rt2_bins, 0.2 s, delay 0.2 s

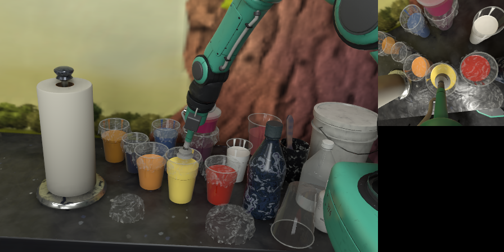R 344 -461 129, 16 -27 -95, -96 19 -22, 0. Camera 363 390 595, -3 -91 -40, -100 0 7

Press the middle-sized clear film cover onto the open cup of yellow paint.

0 128 128 128 131 130 128 0
